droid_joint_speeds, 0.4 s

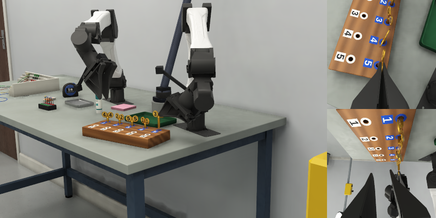R joints 51 32 70 43 55 -53, 340 149 130, -14 72 -68, -92 -35 -18, 28. L joints -58 -3 133 75 57 50, 226 342 90, 27 -58 -77, -90 -43 0, 1. Camera 990 1559 429, -52 -82 -22, -84 54 -2

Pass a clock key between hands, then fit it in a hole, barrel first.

[0.00, 0.00, 0.00, 0.00, 0.00, 0.00, 0.62, 0.01, 0.00, 0.02, -0.02, 0.00, 0.01, 1.00]
